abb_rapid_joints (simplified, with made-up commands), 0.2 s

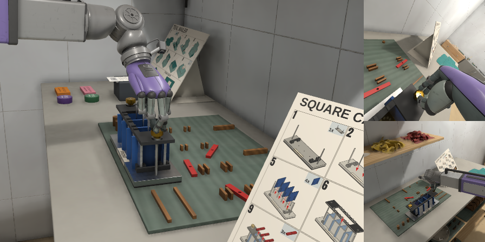R joints -6 86 110 -37 -84 90, 669 -45 945, 1 1 -100, 16 -99 -1, 11, tips 15 35 122, 24 61 123, 6 61 123, -8 31 78, -18 32 70. Torso joints 690. Base. Camera 343 -800 1229, 43 84 -32, 90 -44 4
MoveAbsJ [-5.8,85.7,110.0,-36.7,-84.1,90.1], v10, fine, tool0;
g_MoveTo 10.8;
Set_thumb [15.0,35.2,121.5];
Set_index [24.0,61.2,122.6];
Set_middle [6.3,60.8,122.9];
Set_ring [-8.4,31.4,78.4];
Set_little [-18.1,32.0,70.0];
Set_torso [690.5];
Set_base [0.0,0.0,0.0];

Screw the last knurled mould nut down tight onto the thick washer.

MoveAbsJ [-5.5,85.4,170.5,-33.5,-101.9,114.6], v1500, fine, tool0;
g_MoveTo 14.1;
Set_thumb [15.9,31.3,123.4];
Set_index [23.8,60.9,122.6];
Set_middle [6.2,59.8,122.5];
Set_ring [-8.8,31.2,77.4];
Set_little [-17.6,32.4,69.6];
Set_base [0.0,-0.1,0.0];
